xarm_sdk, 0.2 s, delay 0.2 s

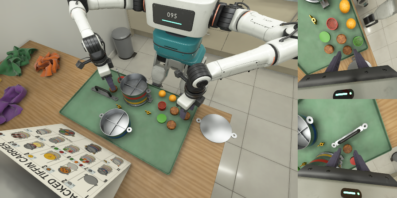R 479 -192 58, 0 0 -100, -63 -78 0, 52. L 458 225 57, 0 0 -100, -96 30 0, 51. Base. Camera 782 253 679, -42 -30 -85, -47 88 -7
right.set_servo_cartesian([478.8, -192.1, 58.0, -179.8, 0.0, -39.0])
right.set_gripper_position(342)
left.set_servo_cartesian([458.3, 225.5, 56.8, 179.8, 0.2, -107.2])
left.set_gripper_position(342)
base.move(0.0, 0.0, 0.0)

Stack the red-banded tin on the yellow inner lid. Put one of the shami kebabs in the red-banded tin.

right.set_servo_cartesian([480.9, -193.4, 39.2, -179.8, 0.0, -39.0])
left.set_servo_cartesian([458.4, 225.5, 31.3, 179.8, 0.2, -107.2])
